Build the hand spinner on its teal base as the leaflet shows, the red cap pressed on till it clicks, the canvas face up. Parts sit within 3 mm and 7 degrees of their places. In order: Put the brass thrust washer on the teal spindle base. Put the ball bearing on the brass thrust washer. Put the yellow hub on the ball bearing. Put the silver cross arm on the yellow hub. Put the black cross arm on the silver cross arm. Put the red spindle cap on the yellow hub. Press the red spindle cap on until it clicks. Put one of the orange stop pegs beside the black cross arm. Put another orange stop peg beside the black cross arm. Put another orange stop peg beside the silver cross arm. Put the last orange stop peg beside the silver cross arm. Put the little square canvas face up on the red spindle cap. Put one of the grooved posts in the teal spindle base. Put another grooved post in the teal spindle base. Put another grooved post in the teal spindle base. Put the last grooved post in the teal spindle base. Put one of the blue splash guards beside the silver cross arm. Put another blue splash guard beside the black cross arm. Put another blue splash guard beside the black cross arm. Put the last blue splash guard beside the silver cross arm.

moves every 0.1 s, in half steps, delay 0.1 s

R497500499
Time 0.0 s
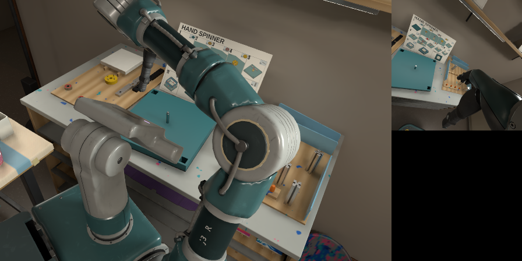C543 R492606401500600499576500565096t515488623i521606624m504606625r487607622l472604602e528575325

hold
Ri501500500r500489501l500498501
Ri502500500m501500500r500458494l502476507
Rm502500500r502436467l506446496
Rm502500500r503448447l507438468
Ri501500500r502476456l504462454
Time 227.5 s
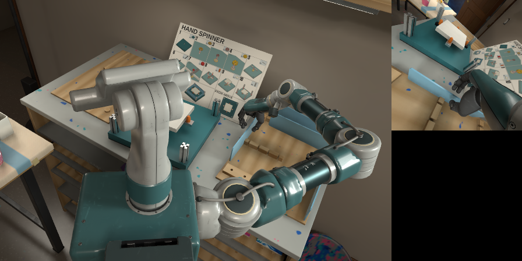C543 R567696464500600499415500553023t515527624i524565626m507565625r490541566l478539560e606631376

Rt500501500
R498500496t500504499i500497499m499498499l501500499
R498498496t500501500i500499500m499500500l501500500
Rt500502500i500498500m500499500
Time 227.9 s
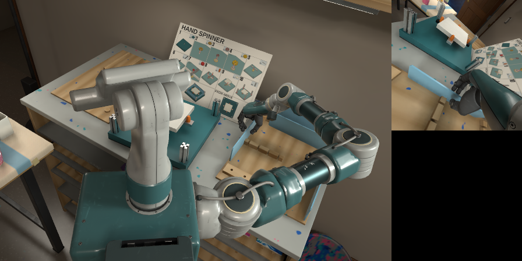C543 R567699465500600499415500553018t515529624i524562626m507562625r490541566l478539560e606632377

Rt500500501m500499500
Rt500503500i500495500m500495500
Rt500504500i500495500
Rt500505500i500495500m500495500
Rt500504500i500494500m500495500
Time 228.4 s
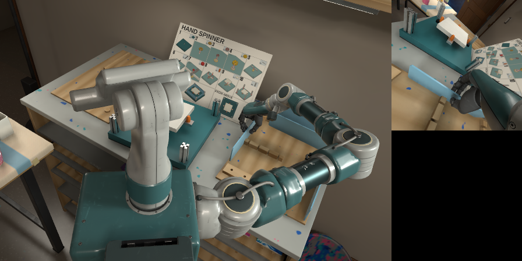C543 R567699464500600499415500553008t515534624i524557626m506557625r490541566l479539560e606632376

Rt500504500i500494500m500495500
Rt500504500m500495500
Rt500502499i499498499m500499499
Rt501508497i498496498m500498498r500500499l500500499
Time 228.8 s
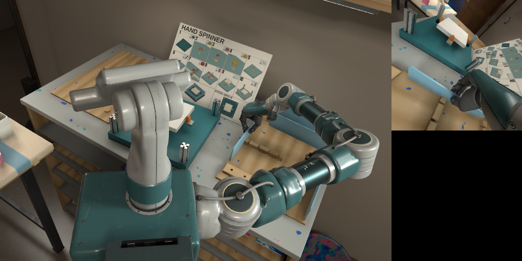C543 R567699464500600499415500553001t515536625i524552626m506553626r490541566l479539560e606632376

Rt501514495i498494497m500495497r500500497l500500497
R499496498t501515495i498493497m500494497
R497484499i498492497r500500497
R497468497m499493497r500500497l501501498
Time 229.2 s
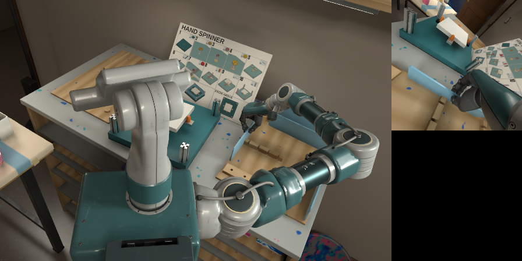C543 R567699464500600499415500553000t515538624i523552626m507553625r490541563l479539557e606632376

R497446497l501501498
R497428497r500500497l501501498
R483424501l500500498e497478499
R465432505501498502500r500501497l500500498e491474510
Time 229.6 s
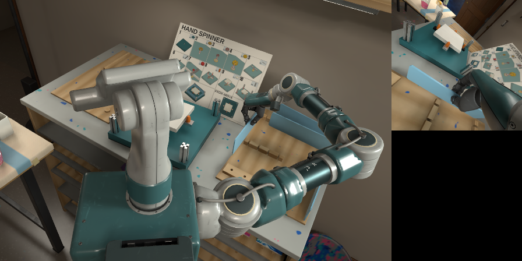C543 R567687465500600500415500553000t515538624i523552626m506552625r490541560l479540554e607630375

R436442513
R412448519r499501498l500501498
R399454523500496500500
R397458523501496502500
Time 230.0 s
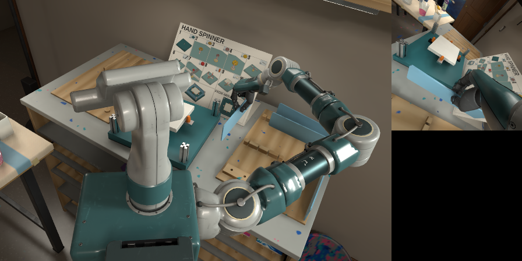C543 R556677467499600500415500552000t515538624i523552626m506552625r490541558l479541553e603625380

R394464522501496502500t502514495r500501499l500501499e459474551
R394468522502496504500e454472551
R392470523e450476550
R392474523503498501500e446478550
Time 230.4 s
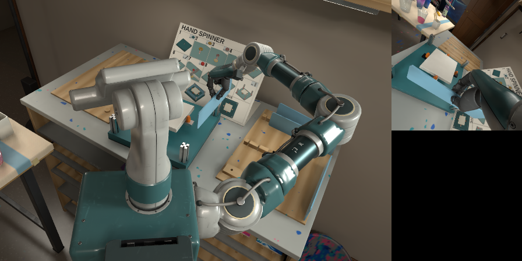C543 R531669473498600500413498549000t515538624i523552626m506552625r490542556l478542551e595619391

R392474523503496501500e438480553
R392476523e435482550
R392480523502498504500e430486550
R390482524502496504500e425490548
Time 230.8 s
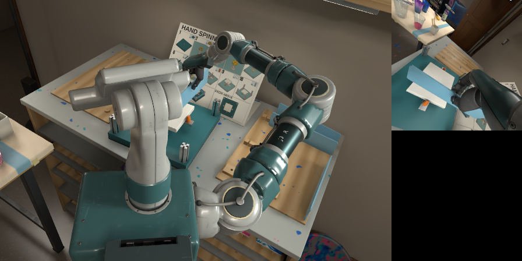C543 R509664479497600501412497548000t515538624i523552626m506552625r490542556l478542551e582614401

R390484524e420494546
R390488522501496502500e415498544
R391492521e414502538
R392494523503498503500e409504536
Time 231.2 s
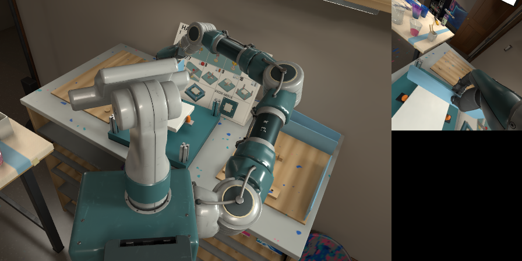C543 R486661485496600501411496545000t515538624i523552626m506552625r490542556l478542551e565612411

R395502524503498503500
R400512522503496501500
R426528515
R455538507
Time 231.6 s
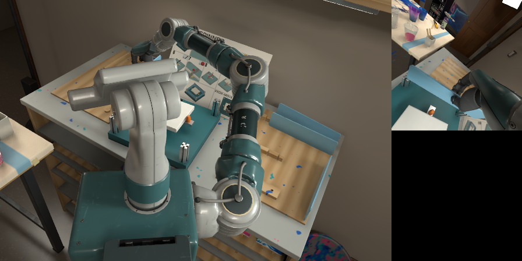C543 R464663490495600501410494543000t515538624i523552626m506552625r490542556l478542551e545614418

R481540502
R495532498
R498518496501500502500
hold
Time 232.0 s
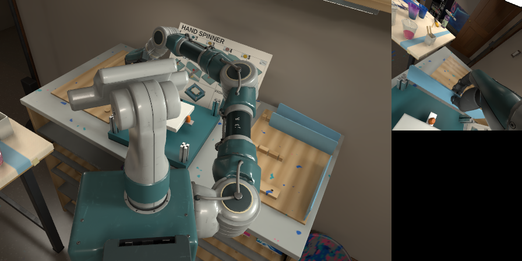C543 R461671491494600502410494543000t515538624i523552626m506552625r490542556l478542551e540619420

hold
hold
R498500496
R497504497502500499500
R497506497501500497500e491498500
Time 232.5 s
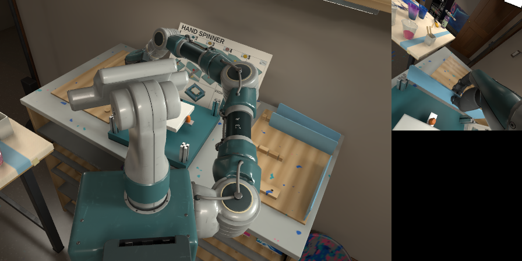C543 R461671491494600502410493543000t515538624i523552626m506552625r490542556l478542551e541619420

R496508495501500497500
R496506495i499493497m499493496r500501500
R496510495501500497500
R498508496
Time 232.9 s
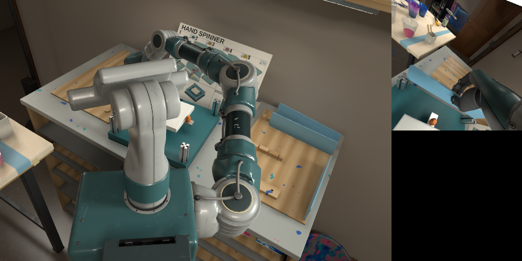C543 R460673491495600503410494543000t515538624i524552626m506552625r490543556l478542551e540619420

R498508496
R498508496
R498510496
R498508496
